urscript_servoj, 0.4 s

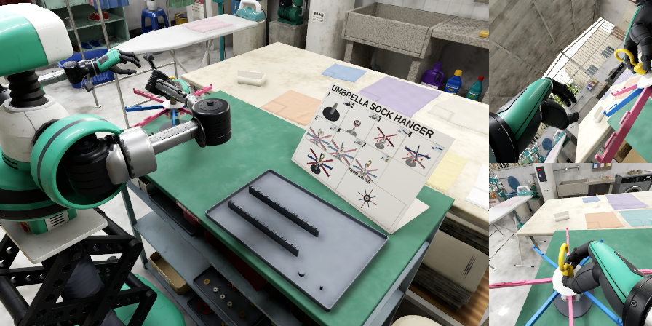R joints 98 19 -92 100 41 -61 126, 555 137 1007, 19 65 -74, 96 -28 0, 20, tips 15 28 124, 25 62 126, 6 64 125, -10 42 56, -22 42 51. L joints 152 109 -146 120 153 -4 -94, 542 334 1073, 83 -18 -52, -42 41 -81, 18, tips 15 -30 125, 24 -63 125, 6 -63 125, -10 -40 66, -21 -39 60. Torso joints 236. Base. Camera -176 -811 1578, 61 50 -61, 63 -77 0
servoj([1.7132, 0.3370, -1.6139, 1.7482, 0.7101, -1.0655, 2.2062]) # right
rq_move(201) # right
set_thumb([0.015, 0.028, 0.124]) # right
set_index([0.025, 0.062, 0.126]) # right
set_middle([0.006, 0.064, 0.125]) # right
set_ring([-0.010, 0.042, 0.056]) # right
set_little([-0.022, 0.042, 0.051]) # right
servoj([2.6537, 1.9034, -2.5514, 2.0988, 2.6784, -0.0743, -1.6344]) # left
rq_move(207) # left
set_thumb([0.015, -0.030, 0.125]) # left
set_index([0.024, -0.063, 0.125]) # left
set_middle([0.006, -0.063, 0.125]) # left
set_ring([-0.010, -0.040, 0.066]) # left
set_little([-0.021, -0.039, 0.060]) # left
set_torso([0.236])
set_base([0.000, 0.000, 0.0000])

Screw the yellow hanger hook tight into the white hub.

servoj([1.7097, 0.1476, -1.6174, 1.6773, 0.6321, -1.4694, 2.5414]) # right
rq_move(240) # right
set_thumb([0.018, 0.051, 0.117]) # right
set_index([0.022, 0.050, 0.121]) # right
set_middle([0.006, 0.053, 0.121]) # right
set_little([-0.021, 0.041, 0.051]) # right
servoj([2.6632, 1.9047, -2.5641, 2.0962, 2.6780, -0.0746, -1.6376]) # left
rq_move(208) # left
set_little([-0.021, -0.039, 0.059]) # left
set_torso([0.237])
set_base([0.000, 0.000, 0.0001])
